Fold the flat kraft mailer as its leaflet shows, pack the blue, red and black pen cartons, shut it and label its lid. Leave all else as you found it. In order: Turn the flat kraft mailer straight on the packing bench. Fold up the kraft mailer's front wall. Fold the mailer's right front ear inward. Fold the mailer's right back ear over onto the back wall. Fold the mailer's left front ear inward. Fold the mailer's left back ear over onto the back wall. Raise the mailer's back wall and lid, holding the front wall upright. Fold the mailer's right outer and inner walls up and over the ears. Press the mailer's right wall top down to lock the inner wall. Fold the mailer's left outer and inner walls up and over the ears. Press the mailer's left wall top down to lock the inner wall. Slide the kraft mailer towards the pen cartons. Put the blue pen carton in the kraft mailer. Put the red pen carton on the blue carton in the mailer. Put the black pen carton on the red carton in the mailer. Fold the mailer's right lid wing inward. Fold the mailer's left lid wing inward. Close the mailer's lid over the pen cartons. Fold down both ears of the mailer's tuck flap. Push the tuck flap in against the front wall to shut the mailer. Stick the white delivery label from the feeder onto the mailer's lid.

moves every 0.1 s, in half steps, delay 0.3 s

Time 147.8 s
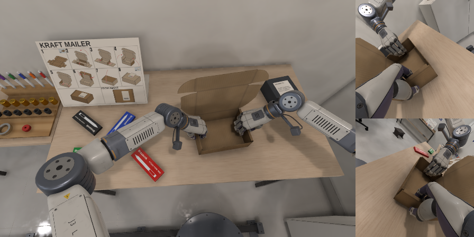C562 R570677327500600500401500485014t515534624i521563625m505563624r488566621l473563609e643621272 L515678321500600500401500488003t516456623i521437625m504438624r488439621l473439609e434607268

Ri500499500 Lt500491497
hold
hold
R500480500
R500448500
R500414500500502500500
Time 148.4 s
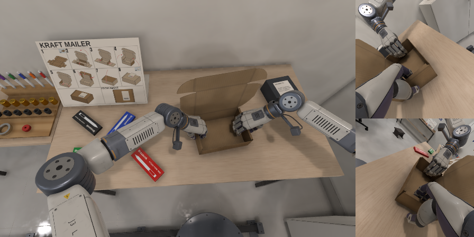C562 R570677327500600500401500485041t514519624i521575625m504575626r488576622l473578609e643621272 L515677321500600499401500488004t516456624i521437625m504438624r488439621l473438609e434607268

R496396498502504502500
R491406495503512504500
R485434490505524507500
R480462485505534509500
R478480485507538511500
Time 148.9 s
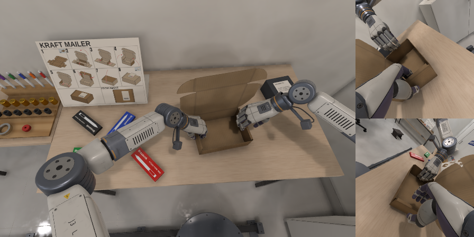C562 R569661327499600501401499487041t514519624i521575625m504575626r488576622l473578609e646616273 L515677321500600499401500488004t516456624i521437625m504438624r488439621l473438609e434607268

R478490485508536513500e529500473
R478496485508536513500
R478496485509536511500
R476498483509536511500
R476498485509536511500
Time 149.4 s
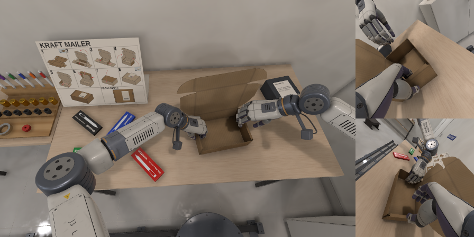C562 R564653324492599508401491515041t514519624i521575625m504575626r488576622l473578609e653614268 L515677321500600499401500488004t516456624i521437625m504438624r488439621l473438609e434607268

R476498483509536511500
R478498485509536511500
R476498485508536513500
R476498485508538513500
R476498485507538511500
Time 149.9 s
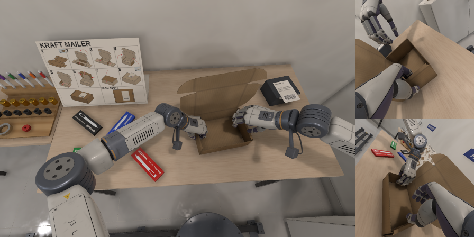C562 R558652321487597519412480543041t514519624i521575625m504575626r488576622l473578609e657617262 L515677321500600499401500488004t516456624i521437625m504438624r488439621l473438609e434607268

R476498485507536511500
R476498485509536511500
R476498485509536511500
R474498485509538511500
R474498485509538509500
